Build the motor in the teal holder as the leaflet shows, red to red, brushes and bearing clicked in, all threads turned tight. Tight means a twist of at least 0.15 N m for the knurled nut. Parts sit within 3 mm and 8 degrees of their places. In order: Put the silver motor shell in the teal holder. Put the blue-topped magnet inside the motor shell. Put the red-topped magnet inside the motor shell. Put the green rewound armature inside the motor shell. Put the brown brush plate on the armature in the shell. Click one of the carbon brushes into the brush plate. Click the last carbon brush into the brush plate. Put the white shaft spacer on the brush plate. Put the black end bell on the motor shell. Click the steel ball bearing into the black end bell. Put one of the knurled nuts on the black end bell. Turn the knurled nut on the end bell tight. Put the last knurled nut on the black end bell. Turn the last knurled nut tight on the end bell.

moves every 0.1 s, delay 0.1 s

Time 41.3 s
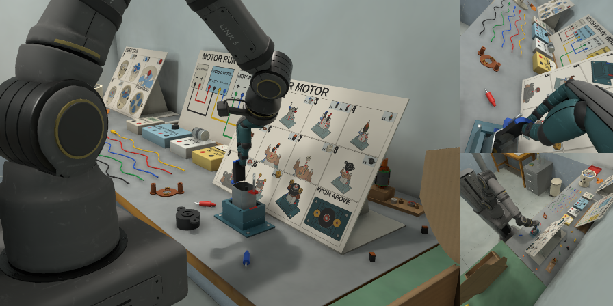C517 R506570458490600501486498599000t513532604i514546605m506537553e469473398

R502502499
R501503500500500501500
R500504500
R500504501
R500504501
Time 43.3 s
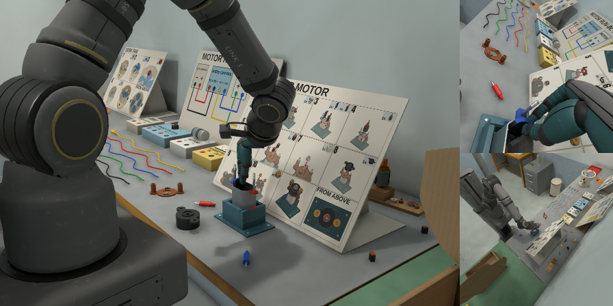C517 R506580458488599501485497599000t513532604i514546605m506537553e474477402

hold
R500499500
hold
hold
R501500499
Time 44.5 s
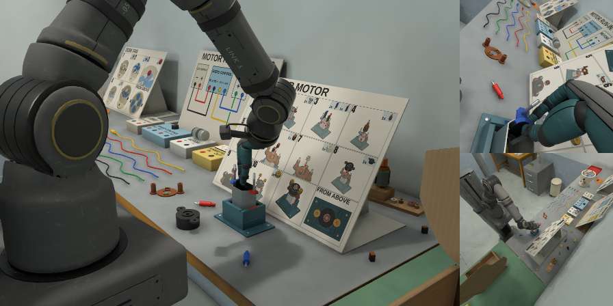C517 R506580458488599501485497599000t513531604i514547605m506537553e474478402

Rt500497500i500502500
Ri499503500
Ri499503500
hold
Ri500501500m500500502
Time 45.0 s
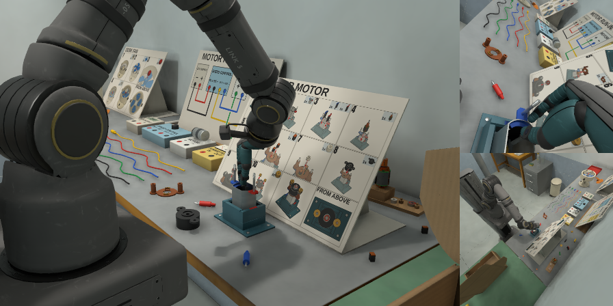C517 R506580459488599501485497599003t513528604i513550605m506537553e474478402

Rt500499500m500500505
Ri500501500
hold
Rm500500502
R501498499
R501494499m500500502
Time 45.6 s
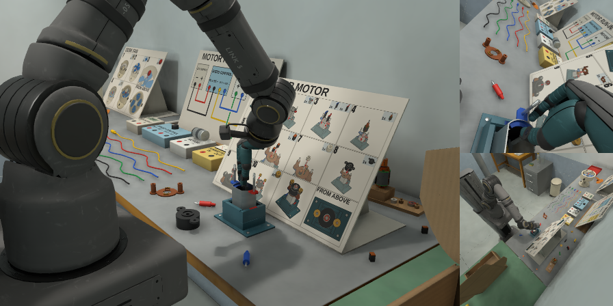C517 R506580459488599501485497599004t513527604i513552605m506536558e474478402

R500490499
R500487500m500500502
R500485500
R501480500m499500502
R501475500
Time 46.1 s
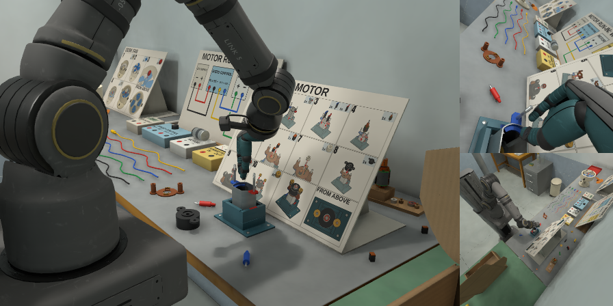C517 R506575458488599501485497599004t513527604i513552605m506536561e473476400

R501473500
R500475499
R500483500m500500501
R500491500
hold
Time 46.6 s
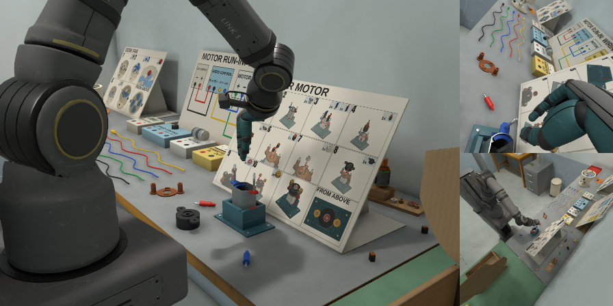C517 R506566458488599501485497599004t513527604i513552605m505536562e469472396

hold
hold
R501488499500501500500
R501475500499502499500
R500459500499504499500
R500449500499504498500
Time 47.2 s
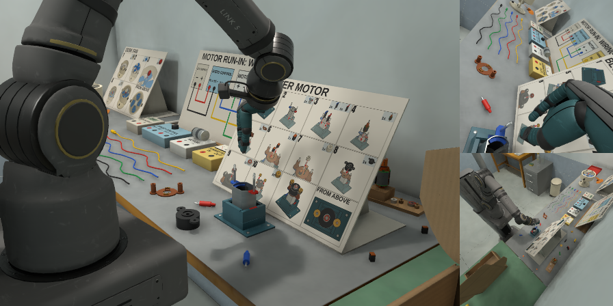C517 R506560458489599501487498599004t513527604i513552605m505536563e467471394

R500442500499505498500
R501438499498505498500
R504437499498506499500
R508438498498506499500
R518442496497507498500
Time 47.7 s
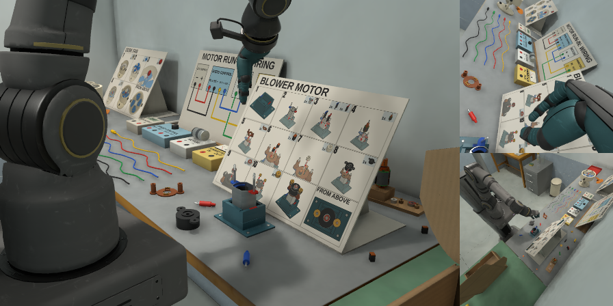C517 R506535458492600500494500600004t513527604i513552605m505536563e460465384

R529448494497508498500
R542460492496509498500
R552472490496509497500
R558484489496509497500
R561493489497509497500
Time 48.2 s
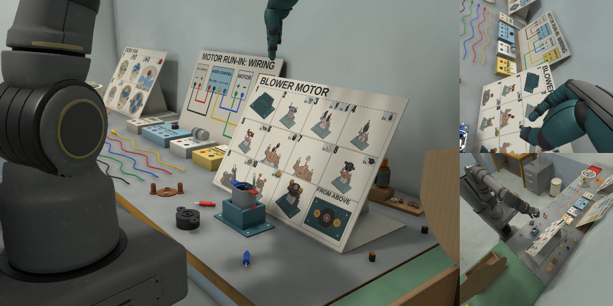C517 R522516455495600495507505600004t513527604i513552605m505536563e461466384

R560498489497509498500
R557500489497508498500
R551500490498507498500
R544500491498506498500
R534500493499505498500e522517512
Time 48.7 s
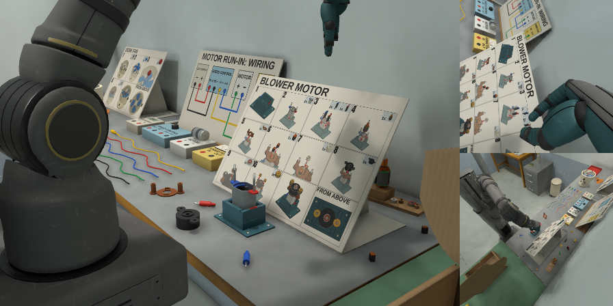C517 R546515450497600491519509598004t513527604i513552605m505536563e474473394

R525500495499504499500
R515500497
hold
hold
hold
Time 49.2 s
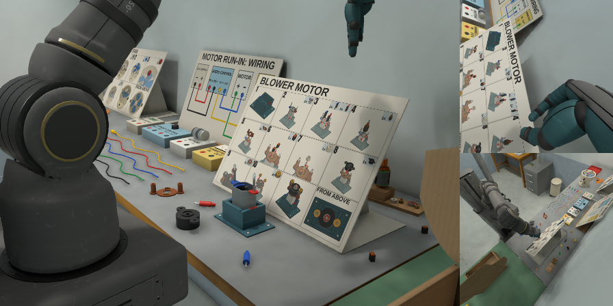C517 R554515449497599490523510597004t513527604i513552605m505536563e482479397

B501500499
B510498492
B524494481
B538490470
B546489464
B544489465
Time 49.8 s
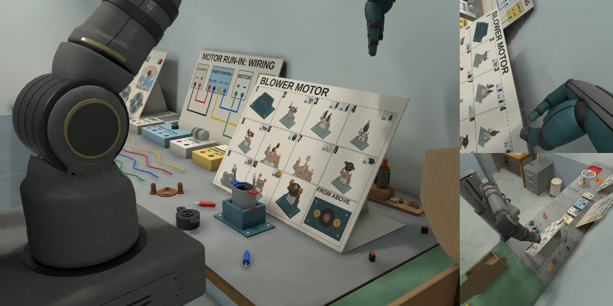C517 R567515447497599490528510595004t513527604i513552605m505536563e492479400

B534492473
B519496485
hold
hold
hold
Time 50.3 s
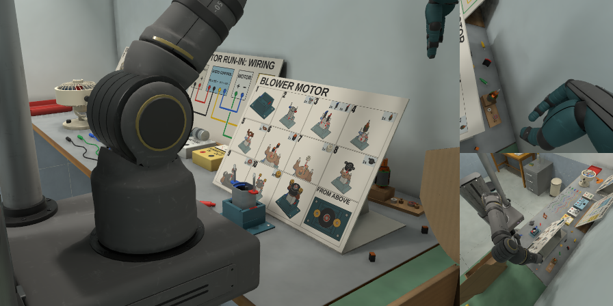C517 R587515444496599491536510593004t513527604i513552605m505536563e508479402

hold
hold
hold
R496502492499493500500t500497500i499502500
R492504484497485500500t500495500i499505500
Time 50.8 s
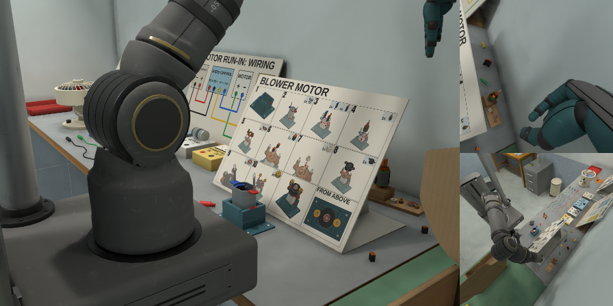C517 R587515444496599491536510593004t513527604i513552605m505536563e508479403

R489505478496479499500
R489506477496477499500i500503500
R488506477496477499500
R488506476496477499500
R488506476496477499500
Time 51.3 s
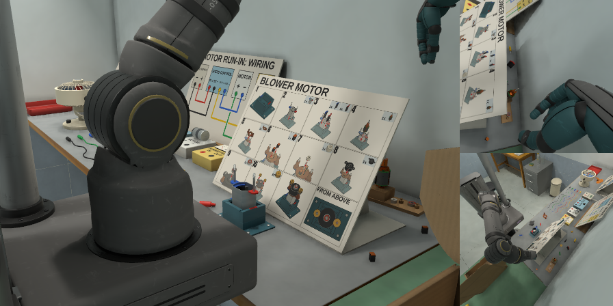C517 R583517436501599485509515599011t512523604i513556605m505536563e507477399

R488506476496477498500
R488506476496477498500
R488506476496477498500
R488507476496477498500
R488506477497477497500
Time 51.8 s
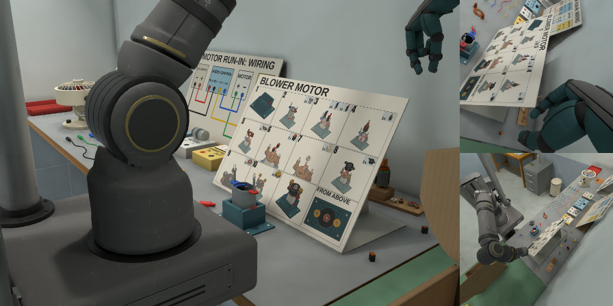C517 R577520425510598481476520595011t512523604i513556605m505536563e506475396

R488506478497479497500
R490505480498481498500
R494503487498488499500
hold
R499500498499498500500
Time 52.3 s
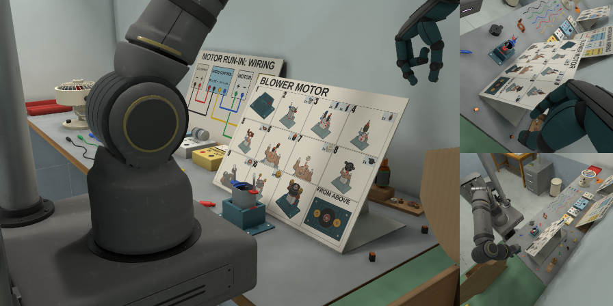C517 R573522417519597482450525583011t512523604i513556605m505536563e503472393

hold
R500500500
hold
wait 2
R501501501
hold
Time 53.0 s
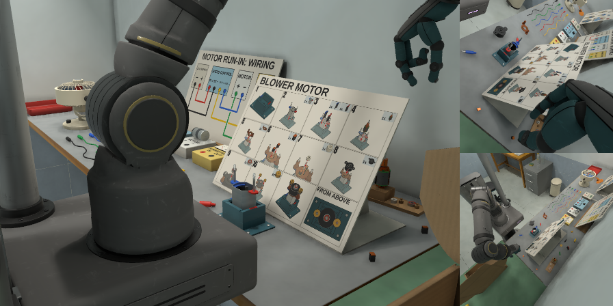C517 R573523416520596482448526582011t512523604i513556605m505536563e503472393

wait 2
R500499499
hold
B500502500
R500500500 B500510500
B500520500
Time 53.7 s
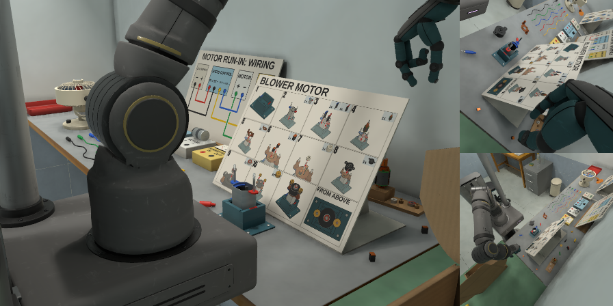C517 R573523416520596482448526582011t512523604i513556605m505536563e503472394

B500531500
B500540500
B500549500
B501556500
B501562500
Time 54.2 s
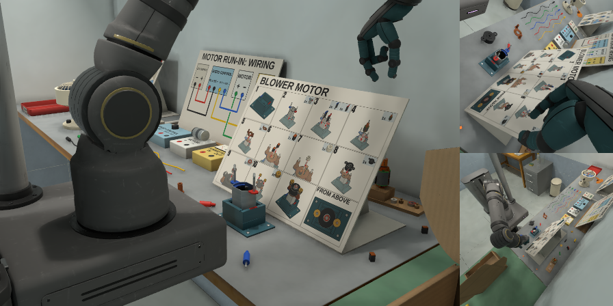C517 R561523433520596482448526582011t512523604i513556605m505536563e492472408

B500566500
B500568500
B500569500
B500568501
B500565501
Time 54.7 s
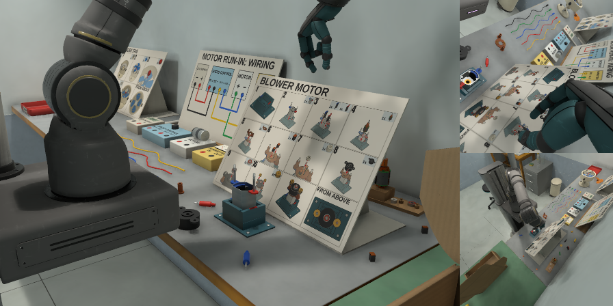C517 R540523462520596482448526582011t512523604i513556605m505536563e472472436

B500560500
B500554500
B501546500
B501537500
B500527500
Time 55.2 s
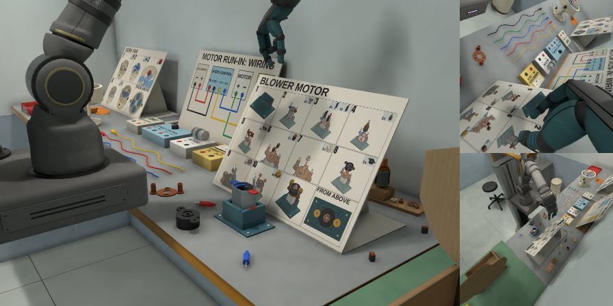C517 R522523486520596482448526582011t512523604i513556605m505536563e454472461

B500517500
B501507500
B508501500
B521499500
B536500500
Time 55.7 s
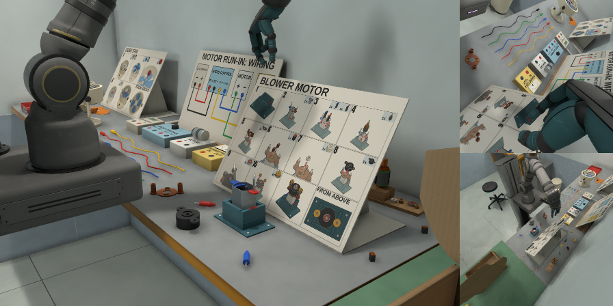C517 R520522491520596482449526582011t512523604i513556605m505536563e450472468

B548500500
B556500500
B560500500
B561500500
B558500500
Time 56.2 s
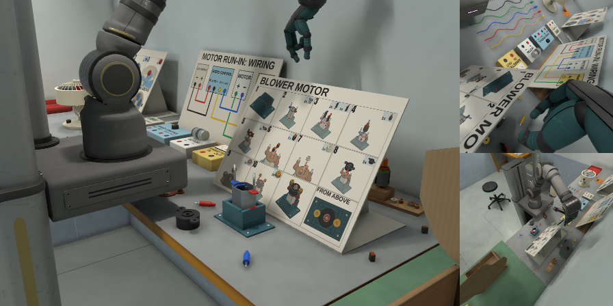C517 R543523508520596482448526582011t512523604i513556605m505536563e471472483

B551500500
B541500500
B528500500
B513500500
hold
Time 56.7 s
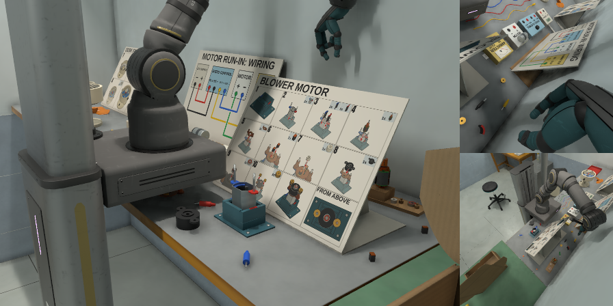C517 R562523522519596482448526582011t512523604i513556605m505536563e490472498

hold
hold
hold
R501511500
R501523499
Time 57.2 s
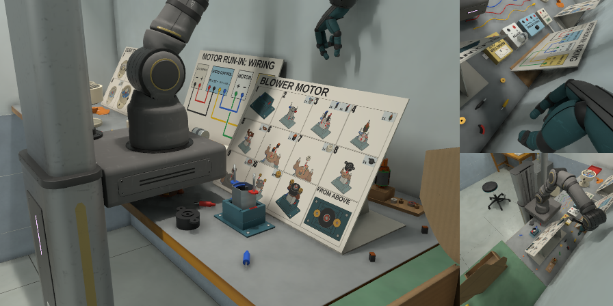C517 R561523521520596482448526582011t512523604i513556605m505536563e491472498

R501536499
R502544499
R502549499
R502551499
R501552499
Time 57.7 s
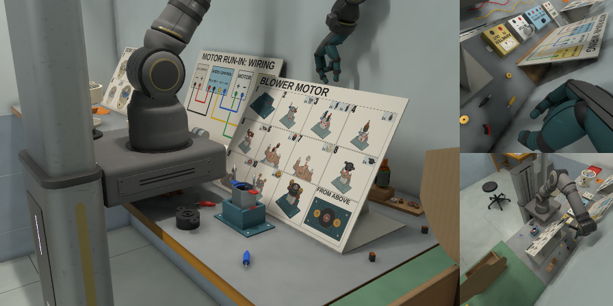C517 R562540521519596482448526582011t512523604i513556605m505536563e492473499

R501551500
R502551500
R502551499500499500500
R502551499
R501550499e516517509
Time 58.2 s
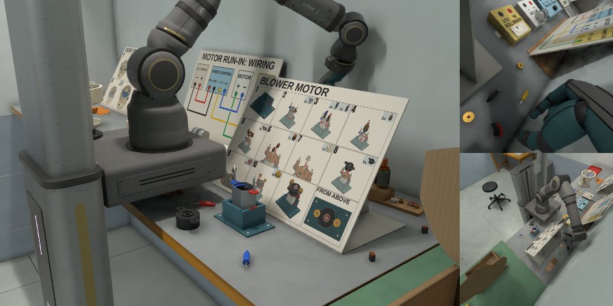C517 R562563521519596482448526581011t512523604i513556605m505536563e498478501

R502545499
R501539499
R501531500
R501524499
R501514500
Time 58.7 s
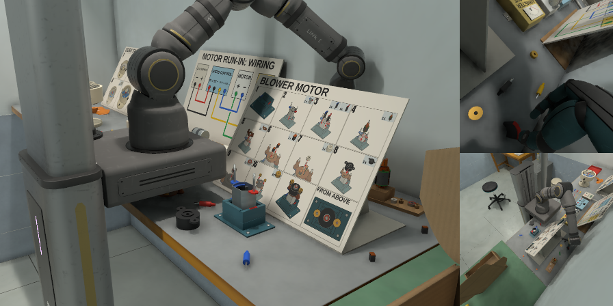C517 R563580521519596482447526581011t512523604i513556605m505536563e504485504

hold
R500501500
hold
R500500500
R500501500
R500506500
R500511500
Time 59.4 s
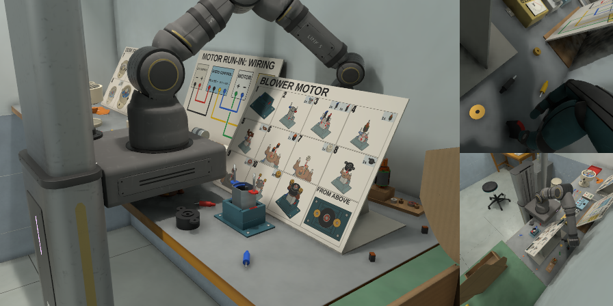C517 R563583521520596482448526581011t512523604i513556605m505536563e506487504

R500515500
R500516500
R500514500
R500511500
hold
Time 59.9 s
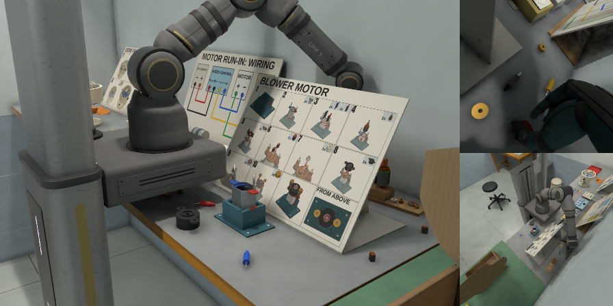C517 R563589521519596482447526581011t512523604i513556605m505536563e508489505

hold
R500500500
R500500500
hold
Rt500502500i500499500
Rt500504500i500496500
Rt500504500
Rt500504500i500496500
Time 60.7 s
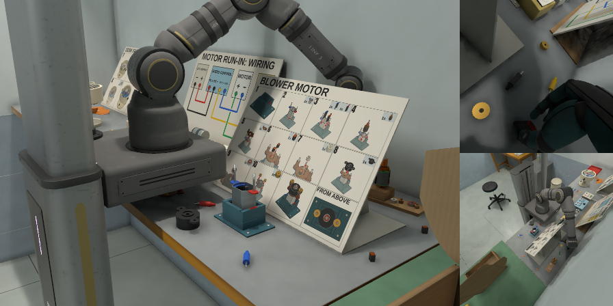C517 R563591521520596482448526581009t513524604i513555605m505536563e509490505

Rt500503500i500496500
Rt500503500i500496500
Rt500503500i500496500
Rt500503500i501496500
Rt500504500i501496500
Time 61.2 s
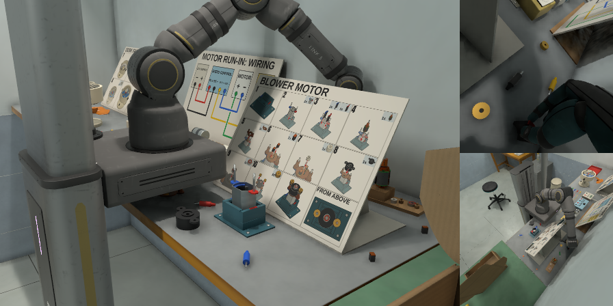C517 R563591521520596482448526581001t513529604i513549605m505536563e509490505

Ri501495500
Rt500501499i500498499
Rt501505498i501494497m500500498
Rt501508497i501493497m500500497
hold
